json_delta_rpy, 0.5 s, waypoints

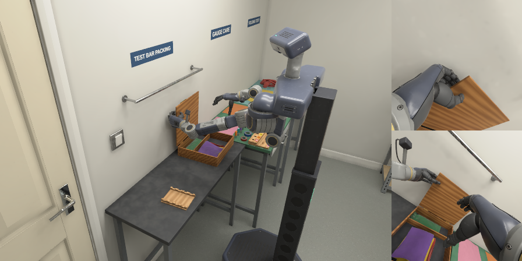R 446 -194 1143, 41 3 -91, 91 5 42, 96, tips 16 -10 124, 21 106 124, 4 103 126, -12 98 123, -28 98 105. L 688 -56 1107, 43 -90 -1, -90 -43 2, 26, tips 15 -26 124, 21 -68 125, 4 -67 125, -13 -68 121, -28 -70 109. Base. Camera -185 1228 1831, 44 -76 -48, -86 -50 1

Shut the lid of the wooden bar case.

{"right": {"position": {"x": -0.3, "y": 0.2, "z": 0.3}, "grip": 0.88, "thumb": {"thumb_x": -0.4, "thumb_y": 7.9, "thumb_z": 0.5}, "index": {"index_x": 0.0, "index_y": -15.0, "index_z": 1.0}, "middle": {"middle_x": 0.0, "middle_y": -6.7, "middle_z": -0.5}, "ring": {"ring_x": 0.0, "ring_y": -2.1, "ring_z": -1.6}, "little": {"little_x": -0.1, "little_y": -0.5, "little_z": 0.8}}, "left": {"position": {"x": 0.2, "y": 1.1, "z": 0.2}, "grip": 0.19, "thumb": {"thumb_x": 0.0, "thumb_y": -4.0, "thumb_z": 0.0}, "index": {"index_x": 0.0, "index_y": 4.0, "index_z": 0.0}, "middle": {"middle_x": 0.0, "middle_y": 5.0, "middle_z": 0.0}, "ring": {"ring_x": 0.0, "ring_y": 4.0, "ring_z": 0.0}, "little": {"little_x": 0.0, "little_y": 5.0, "little_z": 0.0}}, "base": {"forward": 0.0, "left": 0.8, "turn_left": 0.0}}
